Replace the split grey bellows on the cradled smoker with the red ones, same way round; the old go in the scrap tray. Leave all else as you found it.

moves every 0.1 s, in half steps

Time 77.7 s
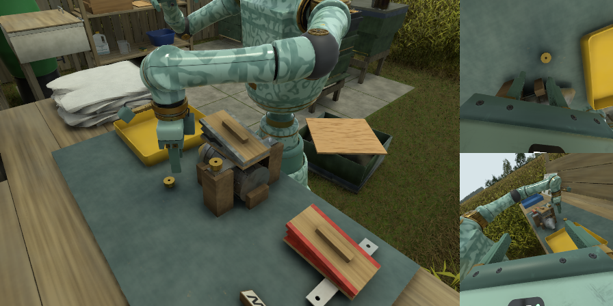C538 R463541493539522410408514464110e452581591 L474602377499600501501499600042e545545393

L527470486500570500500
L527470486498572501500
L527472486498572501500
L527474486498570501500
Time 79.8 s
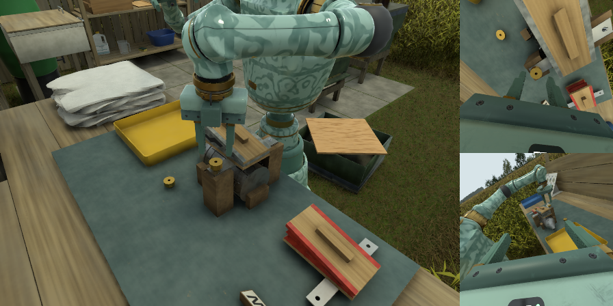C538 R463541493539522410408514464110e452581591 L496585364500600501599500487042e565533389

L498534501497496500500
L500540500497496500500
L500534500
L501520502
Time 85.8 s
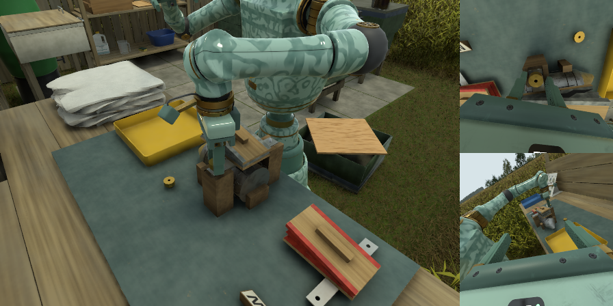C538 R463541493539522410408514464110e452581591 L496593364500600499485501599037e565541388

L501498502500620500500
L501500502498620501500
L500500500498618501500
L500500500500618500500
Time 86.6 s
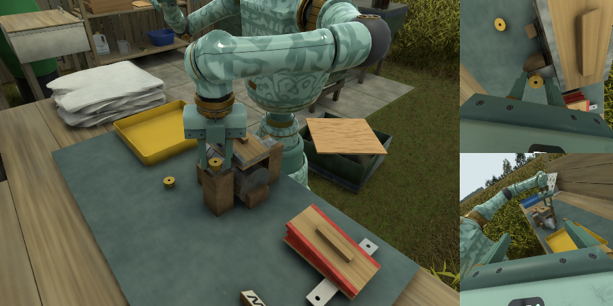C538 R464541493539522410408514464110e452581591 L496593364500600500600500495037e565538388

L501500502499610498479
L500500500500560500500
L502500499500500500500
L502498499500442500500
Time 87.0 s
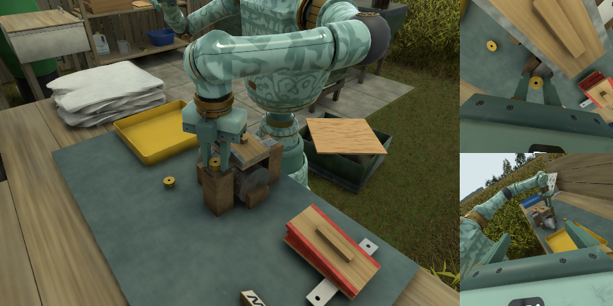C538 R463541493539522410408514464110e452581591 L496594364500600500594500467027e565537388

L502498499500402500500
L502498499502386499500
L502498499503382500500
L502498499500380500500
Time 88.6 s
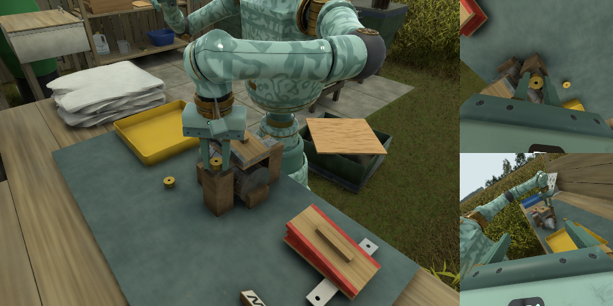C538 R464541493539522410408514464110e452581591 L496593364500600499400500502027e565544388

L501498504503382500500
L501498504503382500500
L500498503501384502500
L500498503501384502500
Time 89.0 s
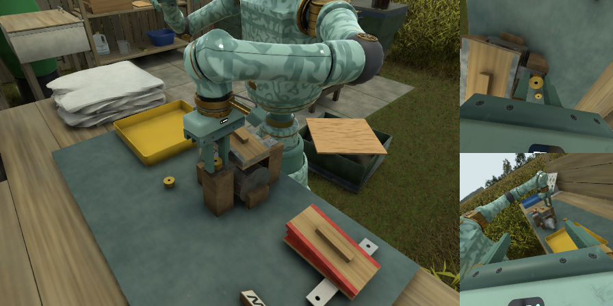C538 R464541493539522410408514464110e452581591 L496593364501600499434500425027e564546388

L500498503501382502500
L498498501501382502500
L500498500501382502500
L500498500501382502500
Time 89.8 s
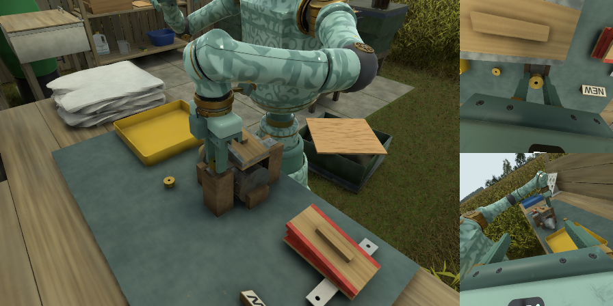C538 R463541493539522410408514464110e452581591 L496594364501600500555499416027e563551389

hold
L502498499501550502510
L500498500498598501500
L500498500498616501500
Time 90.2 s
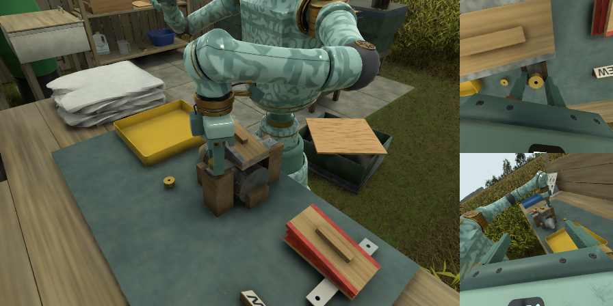C538 R463541493539522410408514464110e452581591 L496593364500600499512499401037e564549389

L501498502500618500500
L500498500500618500500
L500498500500618500500
L501500502498618501500
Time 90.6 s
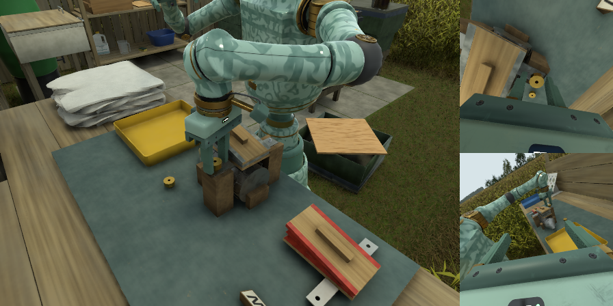C538 R463541493539522410408514464110e452581591 L496593364500600500431500427037e564547388

L501500502498618501500
L500498500497618500500
L500498500497616500500
L501500502498618501500
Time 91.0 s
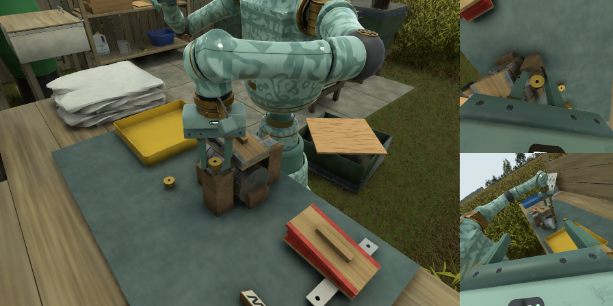C538 R463541493539522410408514464110e452581591 L496593364500600500400500506037e564544388

L503500500500616500500
L501498502500616500500
L500498500498618501500
L500500500498618501500
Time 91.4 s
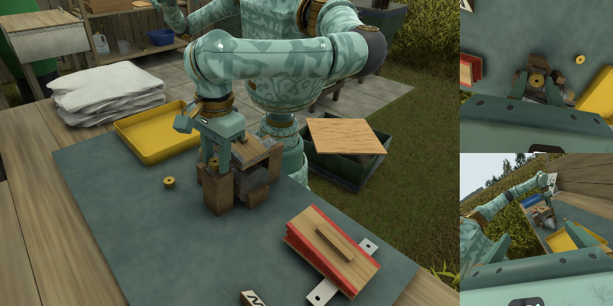C538 R463541493539522410408514464110e452581591 L496593364500600500440500580037e565542388

L500498500498618501500
L501498502498616501500
L501498502497616500500
L501500502497618500500
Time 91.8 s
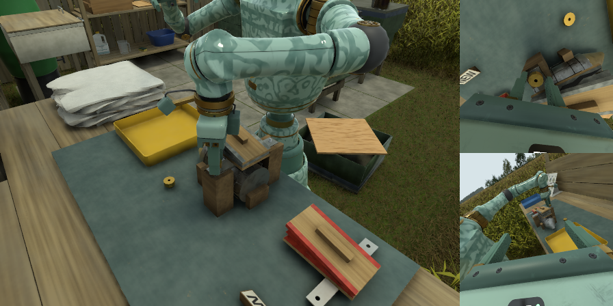C538 R463541493539522410408514464110e452581591 L496593364500600499523501597037e565541388

L500498500500618500500
L500500500500618500500
L500500500498618501500
L501498502498618501500
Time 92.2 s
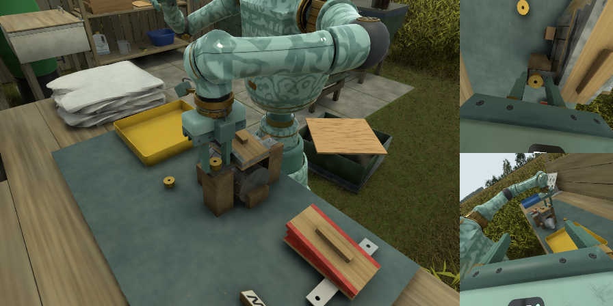C538 R463541493539522410408514464110e452581591 L496593364500600500589500545037e565539388

L501498502500608500479
hold
L500500500500500500500
L501498502500444500500
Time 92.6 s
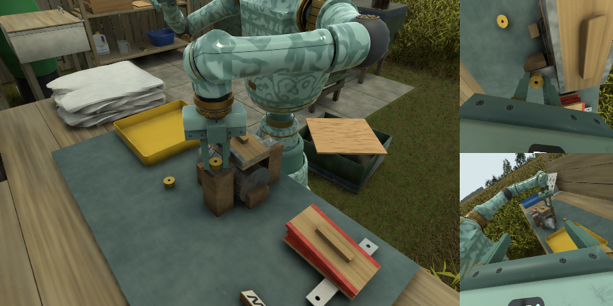C538 R463541493539522410408514464110e452581591 L496593364500600500598500519027e565538388

L503498500500404500500
L503498500502386499500
L503498500502384499500
L503498500502384499500
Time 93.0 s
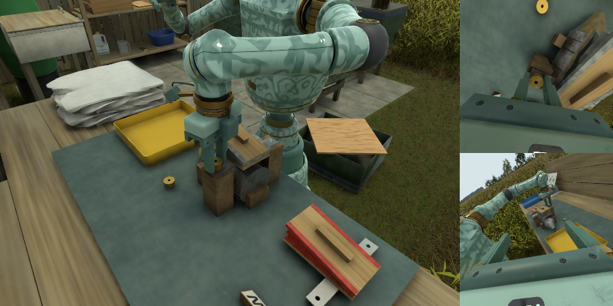C538 R463541493539522410408514464110e452581591 L495593364500600500553500585027e565540388

L503498500502384499500e501500502
L503498500502384499500
L504498502502386499500
L504498502503384500500
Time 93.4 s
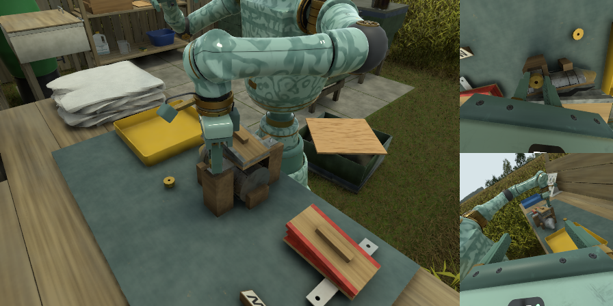C538 R463541493539522410408514464110e452581591 L496593364500600499470501596027e565541388

L504498502503384500500
L504498502503384500500
L502498503503384500500
L502498503503384500500
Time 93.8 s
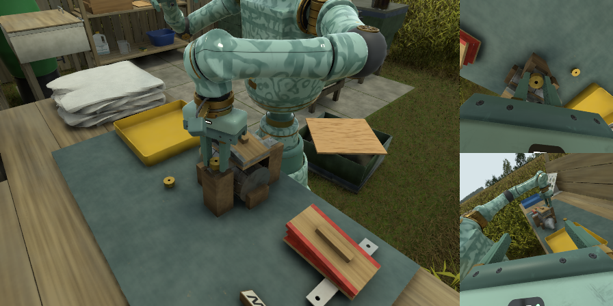C538 R463541493539522410408514464110e452581591 L496593364500600499408501540027e565543388

L502498503503386500500
L502498503503386500500
L501498502503384500500
L501498502503384500500
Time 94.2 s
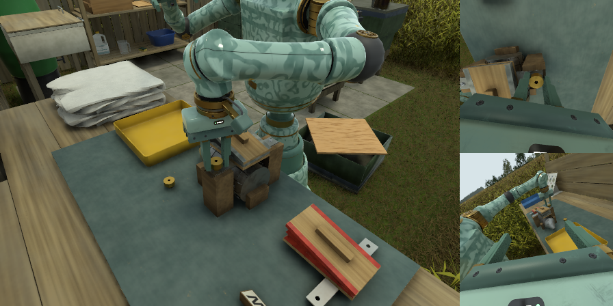C538 R463541493539522410408514464110e452581591 L496593364501600499410500457027e564545388

L500498503501384502500
L500498503501384502500
L500498503501384502500
L500498500501386502500
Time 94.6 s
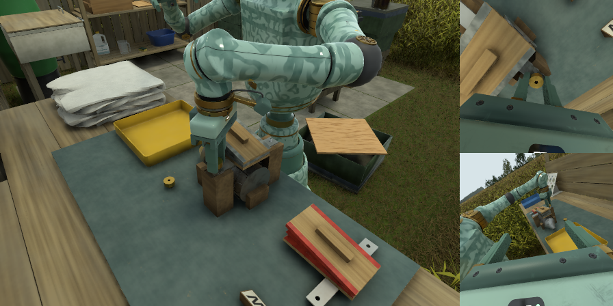C538 R464541493539522410408514464110e452581591 L496593364500600499474500403027e564547389

L500498500501384502500
L500496500501384502500
L500496500501392502500
L500496500501432502500
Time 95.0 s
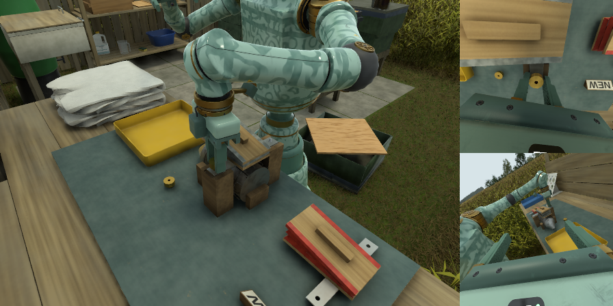C538 R463541493539522410408514464110e452581591 L496593364500600500550499413027e564550389

L500498500501474502500
hold
hold
L500498500500550500510
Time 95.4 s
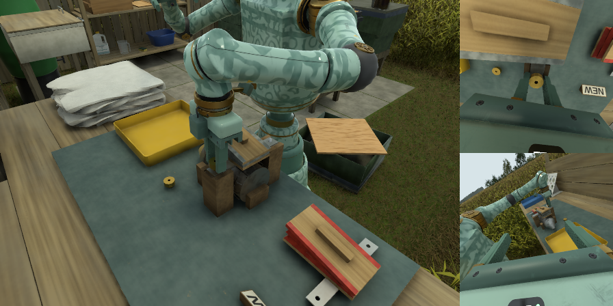C538 R463541493539522410408514464110e452581591 L496593364500600500551499414027e563550389

L500498500500600500500
L501498502500618500500
L501498502498618501500
L501498502498620501500
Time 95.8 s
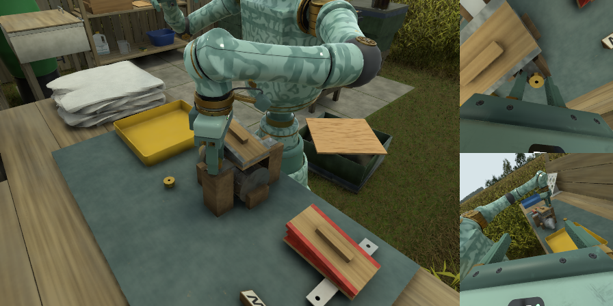C538 R463541493539522410408514464110e452581591 L496593364500600500468500405037e564548389

L501500502499620498500
L500500500499620498500
L500498500498620501500
L501498502498620501500
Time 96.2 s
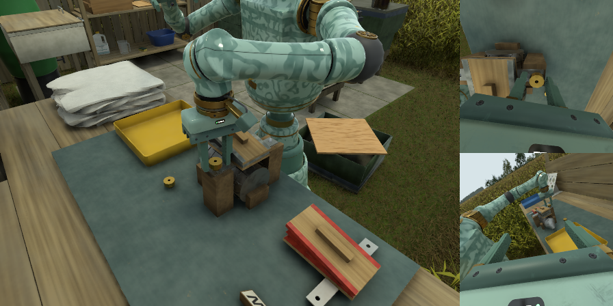C538 R463541493539522410408514464110e452581591 L496593364500600500406500466037e564545388

L501498502500618500500
L500500500500618500500
L500500500498618501500
L501498502498620501500
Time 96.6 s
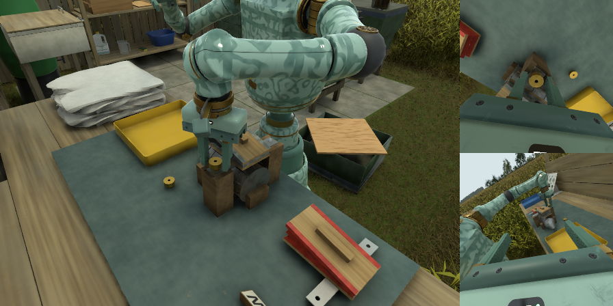C538 R463541493539522410408514464110e452581591 L496593364500600500414500551037e564543388

L503498500498620501500
L501498502498618501500
L500500500498618501500
L500500500497620500500
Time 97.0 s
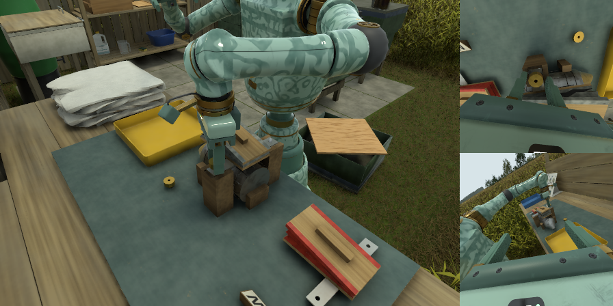C538 R463541493539522410408514464110e452581591 L496593364500600500484500599037e565541388

L500500500497620500500
L501498502500620500500
L501498502500620500500
L500498500498618501500
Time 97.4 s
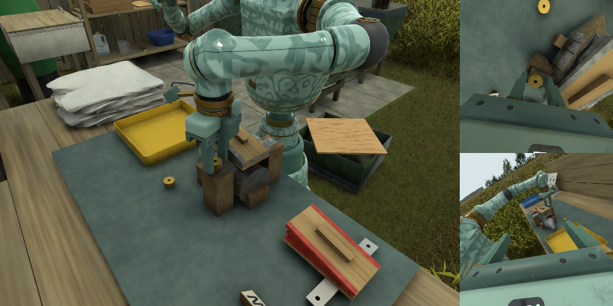C538 R463541493539522410408514464110e452581591 L496593364500600500567500574037e565539388

L500500500498618501500
L501498502500618500500
L501498502500620500500
L500498500498620501500
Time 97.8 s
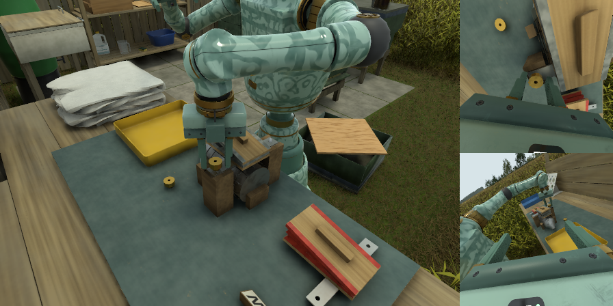C538 R463541493539522410408514464110e452581591 L496593364500600500600500495037e565537388

L501500502498610501479
hold
L502498499500502500500
L500498500500444500500
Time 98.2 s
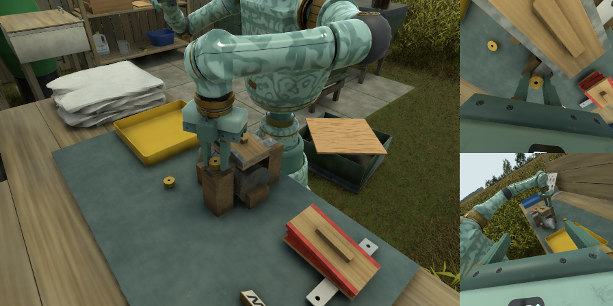C538 R463541493539522410408514464110e452581591 L496593364500600500594500467026e565537389

L500498500500402500500
L502498499502384499500
L502498499502382499500
L503498500502384499500
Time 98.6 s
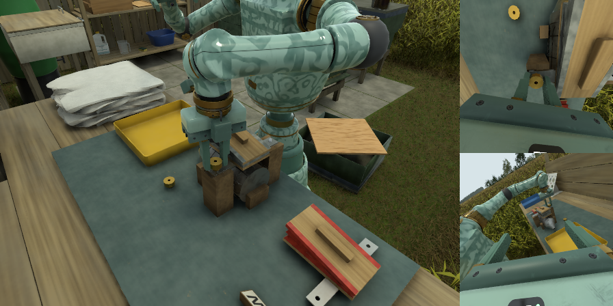C538 R463541493539522410408514464110e452581591 L495593364500600500587500549026e565538388

L503498500502384499500
L504498499502382499500
L506498501502380499500
L506498501503382500500
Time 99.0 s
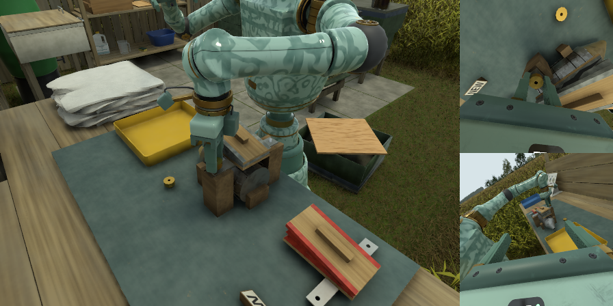C538 R463541493539522410408514464110e452581591 L495593364500600499519501598026e565540388

L506500501503382500500
L504500502502384499500e500502500
L504500502502382499500
L505498504504382499500
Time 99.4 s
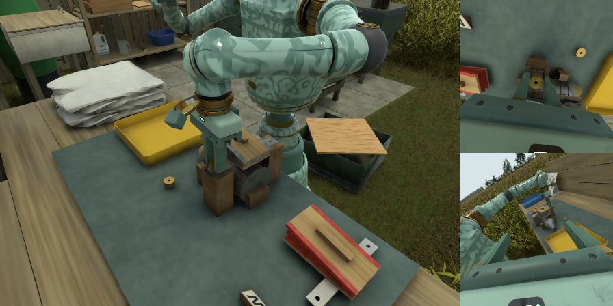C538 R463541493539522410408514464110e452581591 L495593364500600499437501578026e565541388

L505498504504382499500
L502498503503382500500
L502498503503384500500
L502498503503384500500
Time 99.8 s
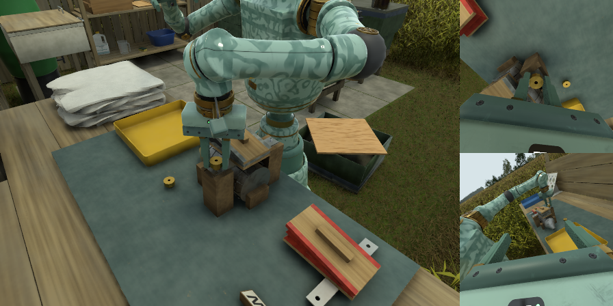C538 R463541493539522410408514464110e452581591 L496593364500600499400500502026e565543388

L501498504503382500500
L501498504503382500500
L500498503501382502500
L500498503501384502500
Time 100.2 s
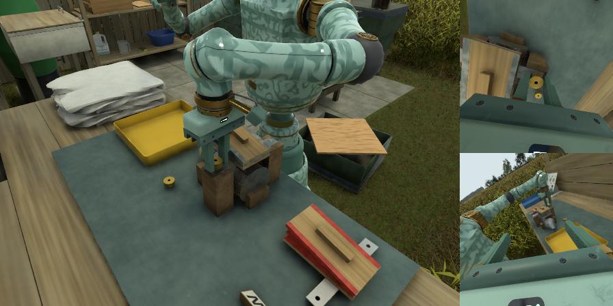C538 R464541493539522410408514464110e452581591 L496593364501600499434500425026e564546388

L500498503501382502500
L498498501501382502500
L500498500501384502500
L500498500501382502500
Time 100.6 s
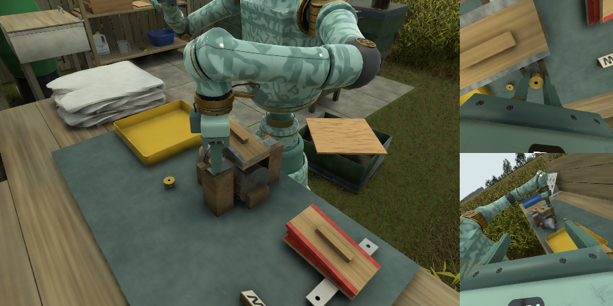C538 R463541493539522410408514464110e452581591 L496593364501600499515499401026e564548389

L500498500501390502500
L500498500501432502500
L500498500501476502500
hold
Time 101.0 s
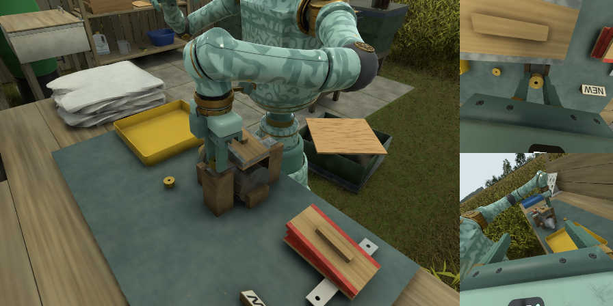C538 R463541493539522410408514464110e452581591 L496593365501600499554499416026e563550389

hold
L500498500501548502511
L500498500501596502500
L500498500498616501500
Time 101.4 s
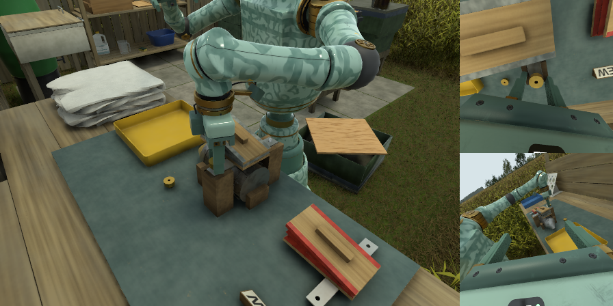C538 R463541493539522410408514464110e452581591 L496593364500600500512500401037e564549389

L500500500498618501500
L501500502500616500500
L501498502500618500500
L500498500497618500500
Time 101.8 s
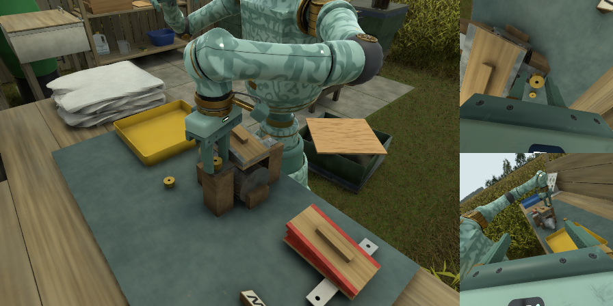C538 R463541493539522410408514464110e452581591 L496593364500600500431500427037e564546388

L500500500497616500500
L500498500498616501500
L501498502500616500500
L501498502498618501500
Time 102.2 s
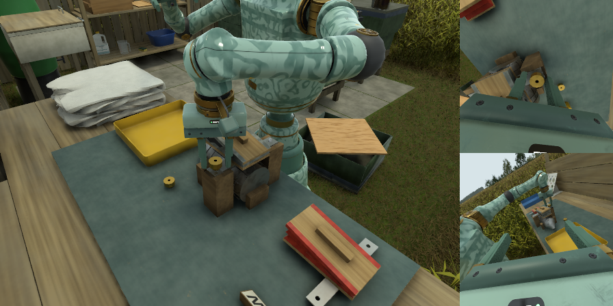C538 R463541493539522410408514464110e452581591 L496593364500600500400500506037e565544388

L501500502498618501500
L501500502500616500500
L500498500497616500500
L500498500498618501500
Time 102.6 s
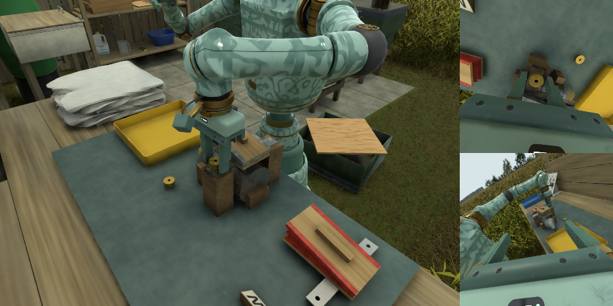C538 R463541493539522410408514464110e452581591 L496593364500600499440500580037e565542388

L500498500498618501500
L501500502500618500500
L501500502499618498500
L500498500498616501500
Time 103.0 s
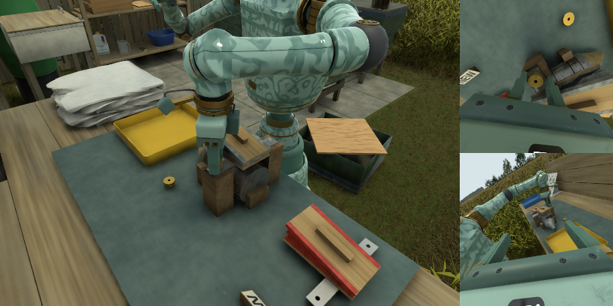C538 R463541493539522410408514464110e452581591 L496593364500600500523500597037e565540388

L500498500498616501500
L503500500498618501500
L501498502498618501500
L500498500500618500500
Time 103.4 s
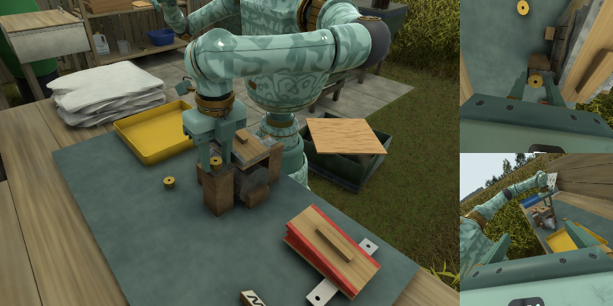C538 R463541493539522410408514464110e452581591 L496593364500600500589500545037e565539388

L500498500499608498479
hold
L501500502500500500500
L501500502501444502500
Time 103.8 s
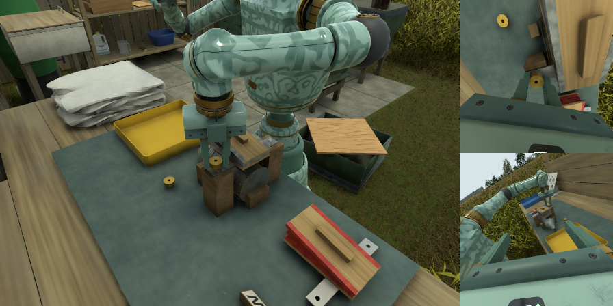C538 R464541493539522410408514464110e452581591 L496593364500600500598500519027e565538388

L501500502500406500500
L501500502502386499500
L501500502503384500500
L501500502503384500500
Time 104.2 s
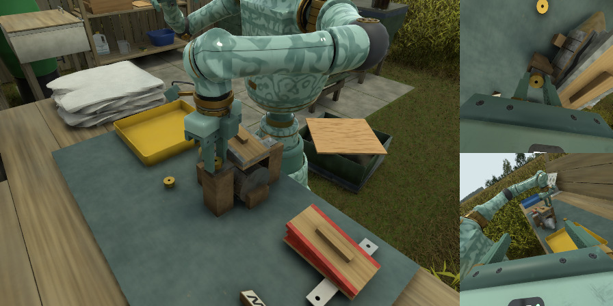C538 R463541493539522410408514464110e452581591 L496593364500600500553500585027e565539388

L502498503502386499500
L502498503502384499500e503502500
L502500503503384500500
L502500503503384500500
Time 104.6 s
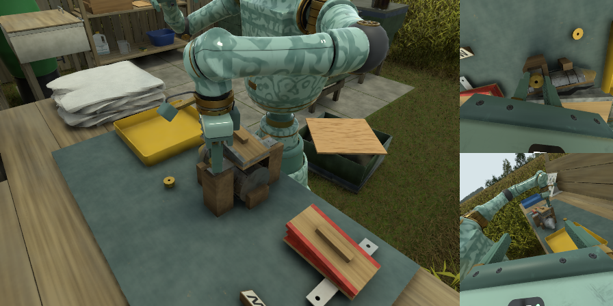C538 R463541493539522410408514464110e452581591 L496593364500600499471501596027e565540388

L502500503503384500500
L502500503503384500500
L502500503503384500500
L502500503503384500500
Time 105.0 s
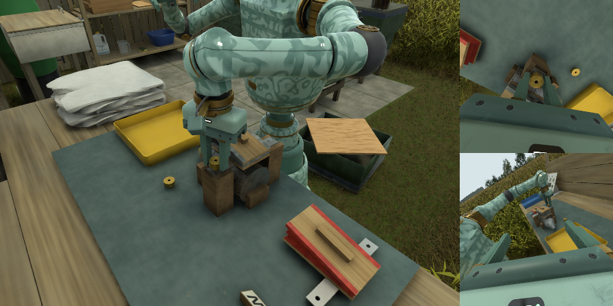C538 R463541493539522410408514464110e452581591 L496593364500600499408501540027e565542388

L502500503503386500500
L502500503504384502500
L502498503504384502500
L501498502503384500500
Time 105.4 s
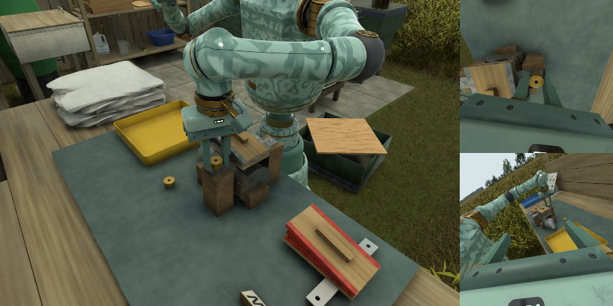C538 R463541493539522410408514464110e452581591 L496593364500600500410500457027e565545388

L501498502501384502500
L501498502501384502500
L501500502503384500500
L501500502502386499500
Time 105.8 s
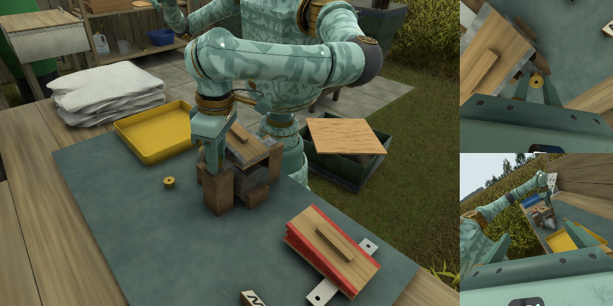C538 R464541493539522410408514464110e452581591 L496593364500600500474500403027e564547388

L500498500502386499500
L500498500501384502500
L501498502501392502500
L501498502500432500500
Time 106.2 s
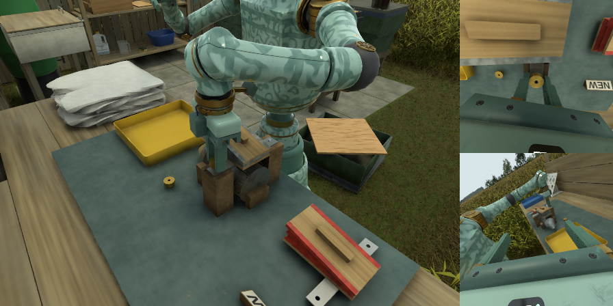C538 R464541493539522410408514464110e452581591 L496593364500600500551500414027e564550389

L500496500
L500494500
L503494500
L503494500500500500500
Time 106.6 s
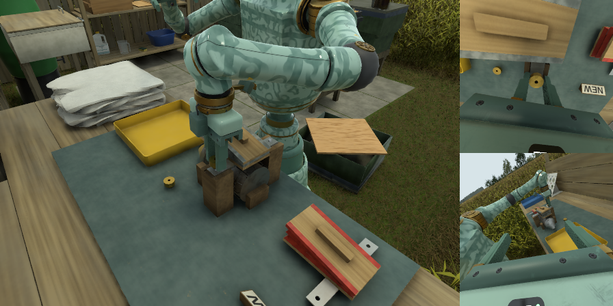C538 R463541493539522410408514464110e452581591 L496592364500600499554499416027e564550389

hold
hold
hold
L507482493500508500500
L519468482500518500500
